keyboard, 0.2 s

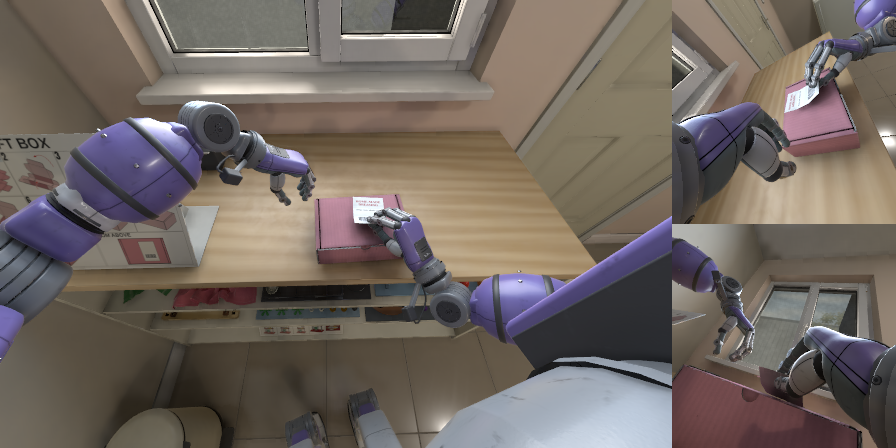R 84 428 315, -60 33 72, -9 -93 35, 0, tips 16 40 124, 21 52 125, 5 48 124, -12 47 122. L -90 402 364, 0 100 0, -90 0 -45, 24, tips 15 -27 124, 21 -66 125, 4 -67 125, -12 -67 122. Base. Head -18 54. Camera 1389, 0 81 59, 100 0 0

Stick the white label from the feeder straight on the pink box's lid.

R> f2 s1 middle 0 -1 -1 L> x1
